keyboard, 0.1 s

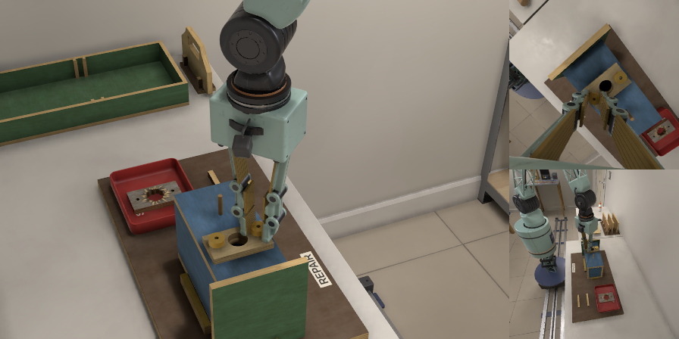R 4 891 995, 0 100 0, -90 0 44, 24. Camera 1094, 0 62 78, 100 0 0

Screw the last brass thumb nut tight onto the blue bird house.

> e9 x14
